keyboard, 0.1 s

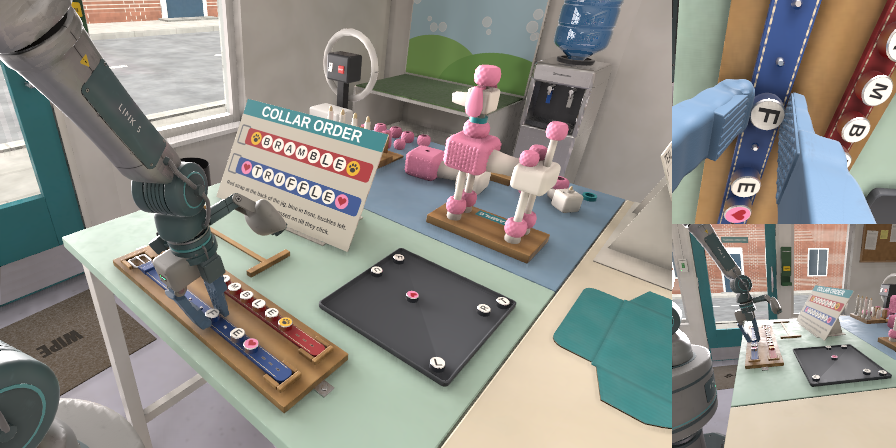R -179 516 593, 14 98 14, 65 -20 74, 22. Base. Camera 1370, 2 50 87, 100 -4 0

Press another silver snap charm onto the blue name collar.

> f1 z10
